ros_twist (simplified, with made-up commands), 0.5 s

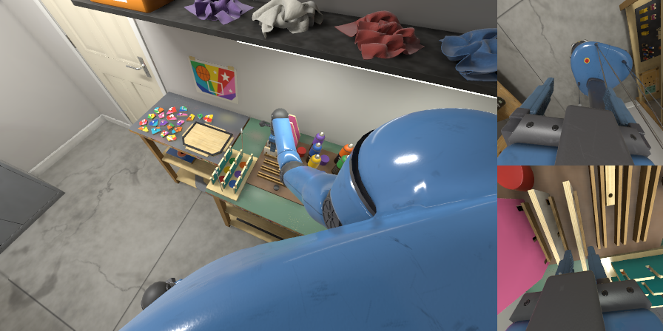R 568 -444 950, 0 0 -100, -61 79 0, 29. L 172 220 885, 0 0 -100, 5 -100 0, 94. Base. Head -28 58. Camera 91 -32 1741, 47 -25 -85, -47 -88 0

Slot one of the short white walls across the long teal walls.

right_twist: {linear: {x: -0.001, y: 0.002, z: -0.060}, angular: {x: 0.00, y: 0.00, z: 0.00}}
right_gripper: {position: 0.029}
left_twist: {linear: {x: 0.000, y: 0.000, z: 0.000}, angular: {x: 0.00, y: 0.00, z: 0.00}}
left_gripper: {position: 0.094}
cmd_vel: {linear: {x: 0.000, y: 0.000}, angular: {z: 0.000}}
head: {pan: 0.00, tilt: 0.00}
